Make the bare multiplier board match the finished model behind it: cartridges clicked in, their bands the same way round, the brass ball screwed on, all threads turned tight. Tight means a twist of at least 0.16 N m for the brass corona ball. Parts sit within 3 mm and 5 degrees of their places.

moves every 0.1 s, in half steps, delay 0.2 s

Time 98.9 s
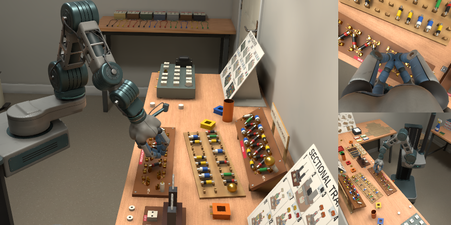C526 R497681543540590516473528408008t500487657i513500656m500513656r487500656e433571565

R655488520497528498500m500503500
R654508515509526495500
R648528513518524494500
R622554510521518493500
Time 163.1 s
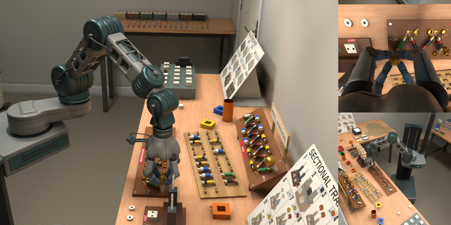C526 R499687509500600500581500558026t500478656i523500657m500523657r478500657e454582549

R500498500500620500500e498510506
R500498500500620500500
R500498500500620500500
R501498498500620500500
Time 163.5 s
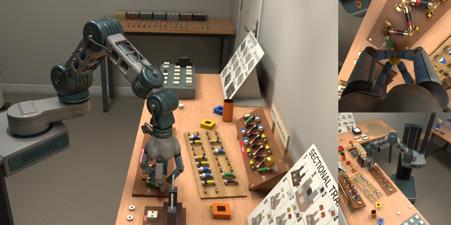C526 R499687510500600500596500474026t500478656i523500657m500523657r478500657e453583550

R501498498500620500500
R501498498500620500500
R501498498500622500500
R501498498500622500500
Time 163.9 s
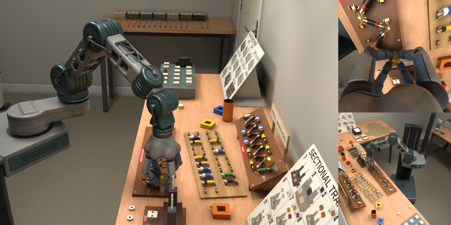C526 R499687510500600500540500408026t500478656i523500657m500522657r478500657e453584550

R501498498500620500500
R501498498500620500500
R501498498500620500500
R501498498500620500500
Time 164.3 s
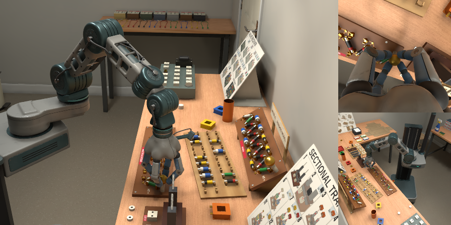C526 R499687510500600500454500411026t500478656i522500657m500522657r478500657e453584551

R501498498500620500500
R500498500500620500500
R500498500500620500500e495506506
R500498500500612500500
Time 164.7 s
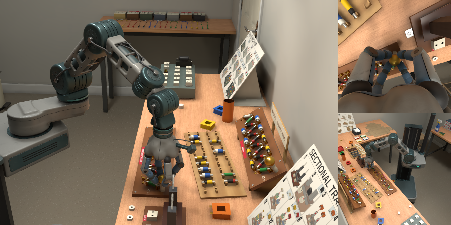C526 R499687510500600500402500480026t500478656i522500657m500523657r478500657e453585551

R500498500500572500500
hold
R500498500500504500500t500510495i482500491m499481490r517500491
Rt500508496i486500493m499484492r514500493
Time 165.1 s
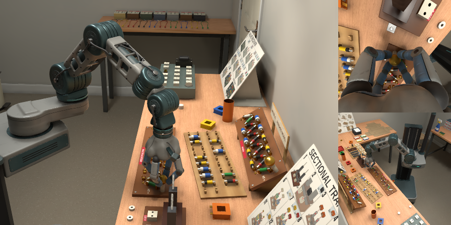C526 R500687510500600500410500543026t500478656i523500657m500523657r478500657e453586551

Rt500506498i489500496m499488495r511500495
Rt500502499i496500498m500496498r504500498
Rt500499500i501500500m500501500r499500500
Rt500497500i503500500m500503500r497500500
Rt500497500i503500500m500503500r497500500
hold
Ri502500500m500503500r498500500
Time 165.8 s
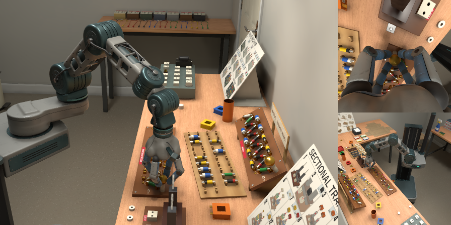C526 R500687510500600500410500544031t500475656i525500657m500525658r475500657e453586551

R498500499t500499500i502500500r498500500
R498500499500492500500t500498501i502500500r498500500
R500500500500450500500
R500500500500406500500
R500500500500386500500t500499500
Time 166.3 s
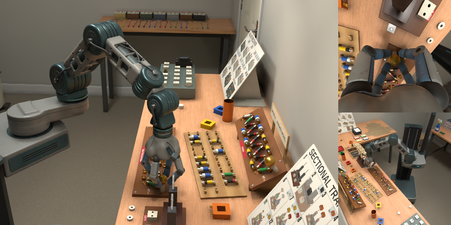C526 R499687509500600500407500537037t500473657i528500657m500529658r472500657e453586551

R502500501501380498500
R500500500501380498500
R500500500500380500500
R500498500500380500500
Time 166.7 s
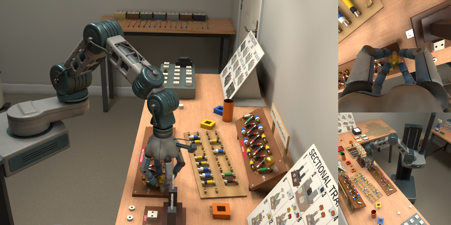C526 R500687509500600500410500456038t500471657i529500657m500529658r472500657e453585551

R500498500500380500500e498500503
R498500499500380500500
R499500502500380500500
R502500501500380500500
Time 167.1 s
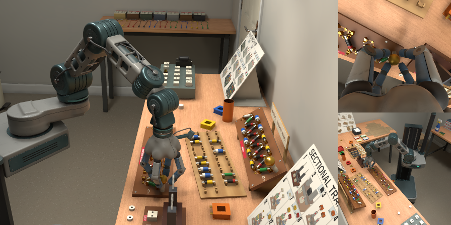C526 R499687509500600500478500402039t500471657i529500657m500529658r472500657e453584551

R500500500500380500500
R500500500500380500500
R500500500500380500500
R500500500500380500500
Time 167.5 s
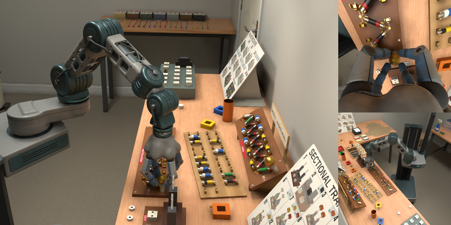C526 R499687510500600500562500422039t500471657i529500657m500529658r472500657e453583550

R500500500500380500500
R500500500500380500500
R500500500500380500500e502504501
R500500500500380500500
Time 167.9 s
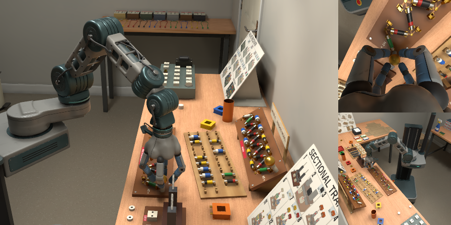C526 R499687509500600500600500499039t500471657i529500657m500529658r472500657e453582549

R499500502500380500500
R500500500500380500500
R500500500498380499500
R500500503498380499500
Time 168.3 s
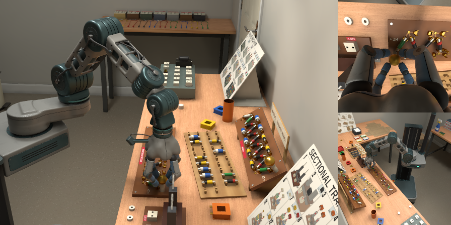C526 R499687509500600501564499577039t500471657i529500657m500529658r472500657e454582549

R500498500500380500500t500504500i495500500m500494499r504500500
R501498498500380500500
R500500500500396500500t500505500m500495500
R500500500500478500500t500505500i495500500m500501500r504500500
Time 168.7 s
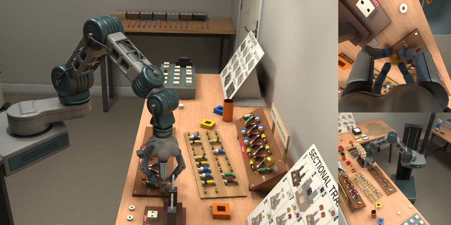C526 R500687509500600500480500598035t500473657i527500657m500526657r473500657e454581548

R500500500500568500500t500504500i501500500m500501500r504500500
R500500500500612500500t500501500i499500499m500498499r501500500
R499500502500620500500t500505497i490500495m500489496r508500496
R499500502499620502500t500510494i480500491m500481492r516500492
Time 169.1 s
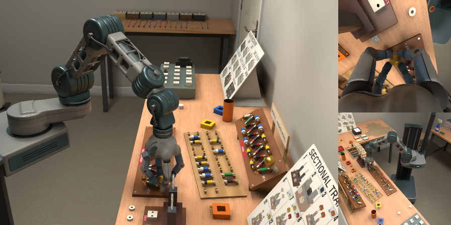C526 R500687509500600500483500599030t500477658i525500658m500526658r476500657e454581548

R500500500499620502500t500515492i476500488m500477489r521500489
R500500500500622500500t500514493
R500498500500622500500i478500489e497510508
R500498500500620500500
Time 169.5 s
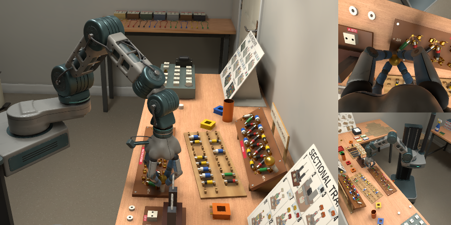C526 R499687509500600500566500575026t500478656i523500657m500523657r478500656e454581549

R500498500500620500500
R500498500500620500500
R500498500500620500500
R500498500500620500500
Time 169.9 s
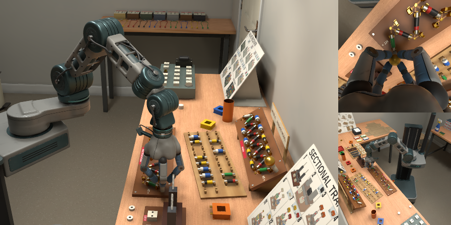C526 R499687509500600500600500495026t500478656i523500657m500523657r478500656e454583550

R501498498500620500500
R501498498500620500500
R501498498500620500500
R501498498500620500500
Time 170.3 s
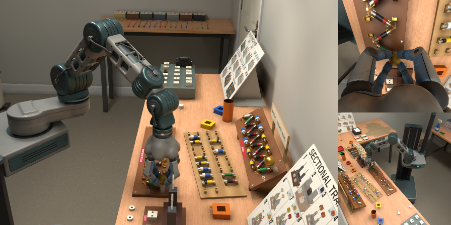C526 R499687510500600500559500420026t500478656i523500657m500523657r478500656e453583550

R501498498500622500500
R501498498500622500500
R501498498500620500500
R501498498500620500500
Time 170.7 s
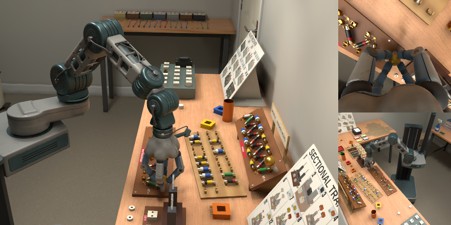C526 R499687510500600500474500403026t500478656i523500657m500523657r478500656e453584550

R501498498500620500500e496506505
R501498498500620500500i479499489r520499489
R501498498498620499500t500513494i479499489r520499489
R501498498498620499500i479499489r520499489
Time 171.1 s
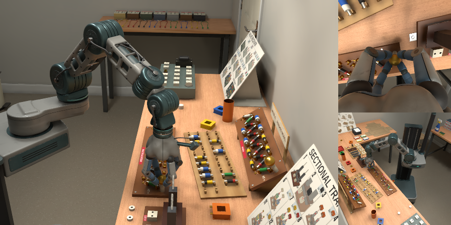C526 R499687510500600500409500459026t500478656i523500657m500523657r478500656e453585551

R498498499500612500500i479499489r520499489
R498498499500572500500i479498489r520498489
Ri479498489r520498489
R498498499500504500500i479498489r520498489
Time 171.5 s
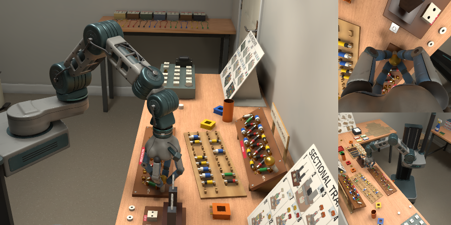C526 R500687510500600500408500539026t500478656i523500657m500523657r478500656e453585551

Rt500509496i485498493m501486493r513498493
Rt500507497i489499495m501489495r510499495
Rt500502499i496499498m500496498r504499498
Rt500499500i501500500m500501500r499500500
Rt500497500i503500500m500503500r497500500
Rt500497500i503500500m500503500r497500500
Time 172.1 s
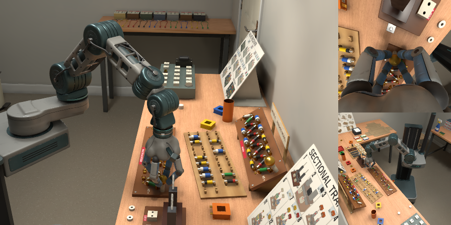C526 R500687510500600500410500544028t500477657i523500657m500524657r477500657e453586551

R500500500i503500500
Ri502500500
hold
R500500500500492500500t500498500i501500500m500501500r499500500
R500500500500454500500i501500500m500502500r498500500
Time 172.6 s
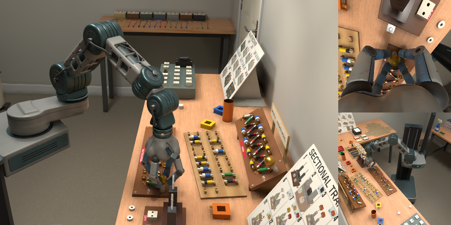C526 R499687509500600500410500544034t500474657i527500657m500527657r474500657e453585551

R500500503500410500500
R500500503500390500500i501500500
R502500501500386500500t500499501r499500501e500504503
R500500500500386500500
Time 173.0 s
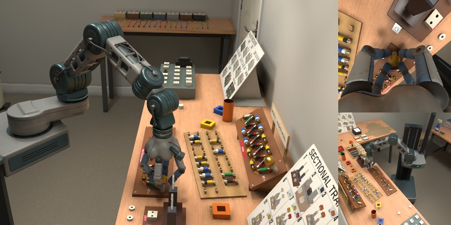C526 R499687509500600500401500511037t500472657i528500657m500528657r472500657e453585551

R500500500500386500500
R498498499500386500500
R498500499500386500500
R500500500500386500500
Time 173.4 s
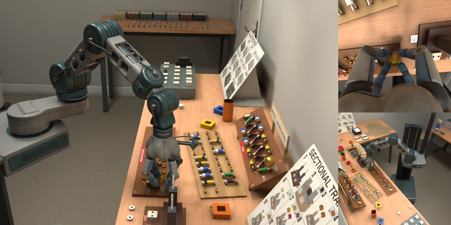C526 R500687510500600500426500433039t500471658i529500657m500529657r471500658e453585551

R500500500500386500500
R501498498500386500500
R500498500500384500500
R500500500502384501500
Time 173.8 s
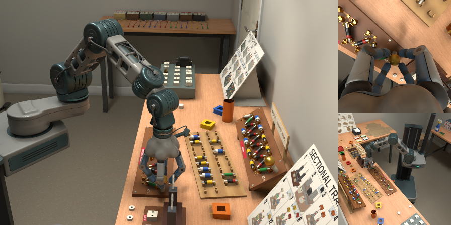C526 R499687509500600500501500400039t500471658i529500657m500529657r471500658e453584551

R500502500502386501500
R500500500500386500500
R500500500500386500500e499500502
R499500502500386500500
